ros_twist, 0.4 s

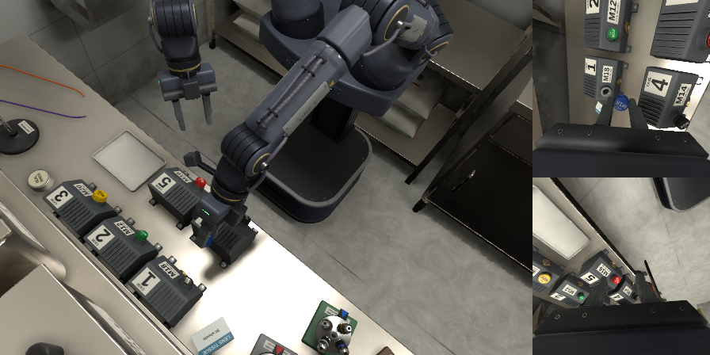R 563 -60 165, 19 31 -93, -86 51 0, 50. L 733 138 126, 50 0 -87, -87 -6 -50, 26. Camera 893 351 840, -42 -26 -87, -64 77 8

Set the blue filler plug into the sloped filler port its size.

right_twist: {linear: {x: 0.000, y: 0.000, z: 0.000}, angular: {x: 0.00, y: 0.00, z: 0.00}}
right_gripper: {position: 0.050}
left_twist: {linear: {x: 0.073, y: 0.040, z: -0.038}, angular: {x: -0.29, y: -0.53, z: 0.38}}
left_gripper: {position: 0.000}
